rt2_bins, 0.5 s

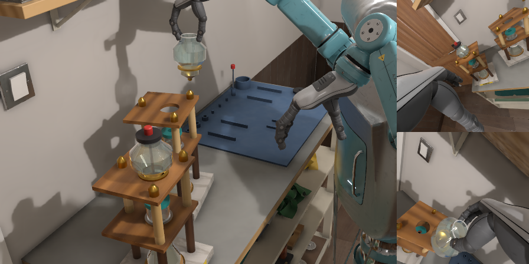R 544 -168 477, 5 5 -100, 86 -52 2, 40, tips 15 18 124, 24 73 125, 6 74 125. L 341 269 401, 0 0 -100, -100 0 0, 96, tips 15 12 123, 21 -106 124, 4 -106 125. Base. Camera 595 1044 878, -4 -87 -50, -100 8 -6

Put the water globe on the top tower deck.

0 178 166 101 121 139 85 189 128 128 128 128 128 128 128 128 128 128 128 128 128 128 128 0 128 128 128 128 128 128 128 128 128 128 128 128
